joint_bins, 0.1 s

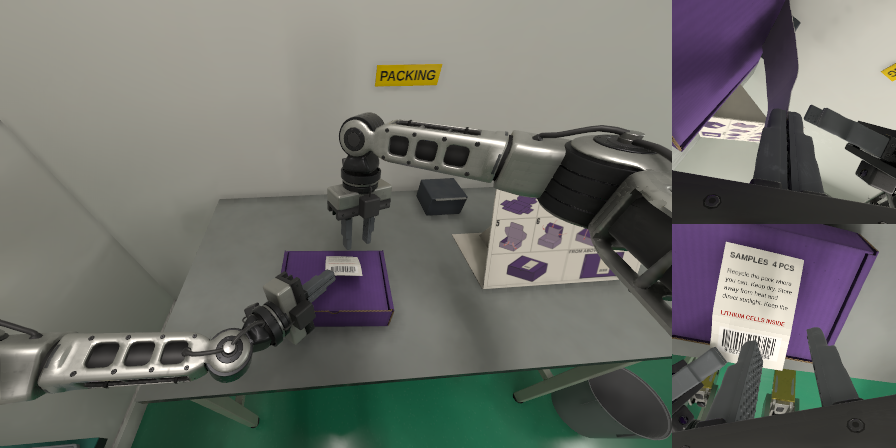R joints 84 16 -91 76 96 -92 35, 454 -43 184, -21 0 -98, 42 -90 -9, 36. L joints 40 46 -95 119 -57 -40 -142, 389 18 142, 73 -66 -16, 37 20 91, 0. Torso joints 486. Base. Head 0 45. Camera 121 0 562, 71 0 -71, 0 -100 0

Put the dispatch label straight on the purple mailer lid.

124 122 127 119 125 131 125 82 127 128 127 128 131 128 128 0 128 128 128 128 128 128
